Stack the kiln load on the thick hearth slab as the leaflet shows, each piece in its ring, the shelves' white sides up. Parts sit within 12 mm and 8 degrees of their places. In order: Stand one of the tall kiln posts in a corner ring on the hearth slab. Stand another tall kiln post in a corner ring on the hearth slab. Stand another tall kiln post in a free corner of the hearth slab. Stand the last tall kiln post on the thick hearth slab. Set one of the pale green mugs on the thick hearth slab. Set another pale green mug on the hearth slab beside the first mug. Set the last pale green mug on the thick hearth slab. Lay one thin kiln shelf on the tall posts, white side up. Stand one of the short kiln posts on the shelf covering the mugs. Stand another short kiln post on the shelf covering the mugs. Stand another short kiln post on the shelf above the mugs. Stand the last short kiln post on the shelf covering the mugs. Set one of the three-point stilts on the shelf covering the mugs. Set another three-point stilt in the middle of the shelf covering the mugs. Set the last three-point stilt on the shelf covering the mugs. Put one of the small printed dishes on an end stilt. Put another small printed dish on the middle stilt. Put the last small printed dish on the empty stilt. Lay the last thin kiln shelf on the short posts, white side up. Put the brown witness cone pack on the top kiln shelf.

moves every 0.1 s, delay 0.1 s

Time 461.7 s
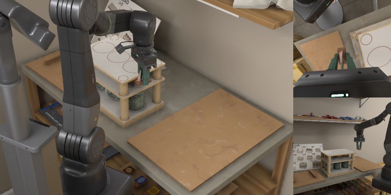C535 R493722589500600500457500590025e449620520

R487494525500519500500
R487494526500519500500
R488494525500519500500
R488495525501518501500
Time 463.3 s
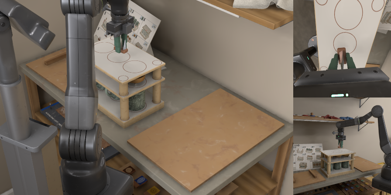C535 R470717636500600500564500577025e448628552

R496511508500509500500
R498507502501505500500
hold
hold
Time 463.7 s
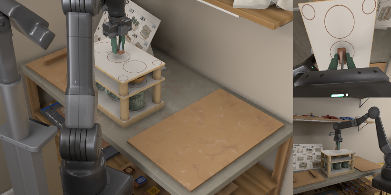C535 R467722642500600500574500567025e448630557

hold
hold
hold
R501498497
hold
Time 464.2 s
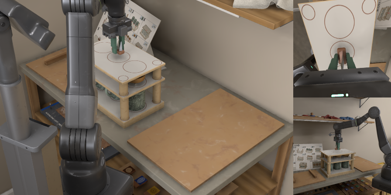C535 R467722641500600500574500567025e448630557

hold
hold
R501506499
R501513500500500501500
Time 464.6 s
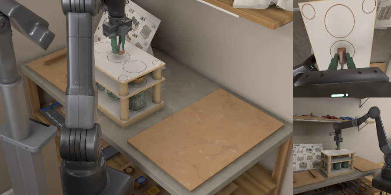C535 R468722641500600500574500567025e448630557

R501513500
R500509499500501500514
R500504498
R500501498500500500500
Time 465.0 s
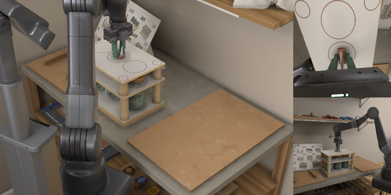C535 R468727641500600500575500566025e448631559

hold
hold
hold
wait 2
R500490499
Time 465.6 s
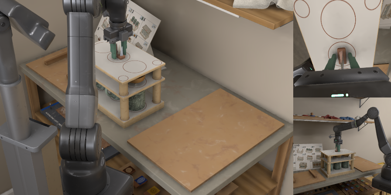C535 R468727641500600500575500566039e448631559

R500478499
R500467499
R499462498500500500540
R494466493500500500540
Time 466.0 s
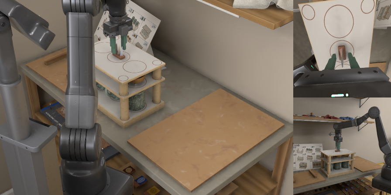C535 R468719641500600500575500566039e448629556

R487474487500500500540
R477480478500500500540
R470483472500500500540
R468485469500500500531
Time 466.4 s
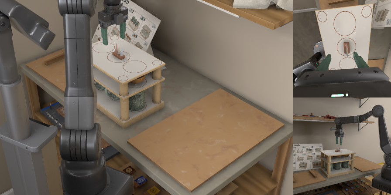C535 R462707636500600500575500566079e446626548

R470489471
R476493477
R484497485
R492499492
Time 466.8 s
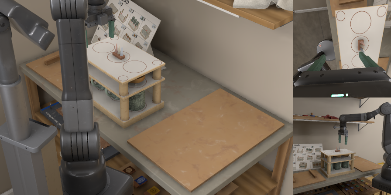C535 R449702625500600500575500566110e443622535

hold
hold
hold
hold
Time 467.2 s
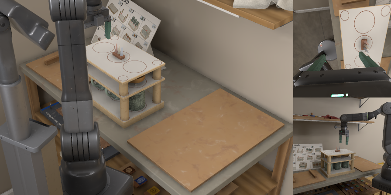C535 R447702623500600500575500566110e443622533

hold
hold
hold
hold
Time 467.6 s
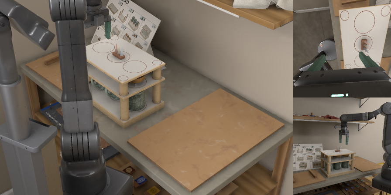C535 R447702623500600500575500566110e443622533

hold
hold
hold
hold
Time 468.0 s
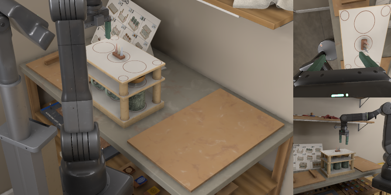C535 R447702623500600500575500566110e443622533

done
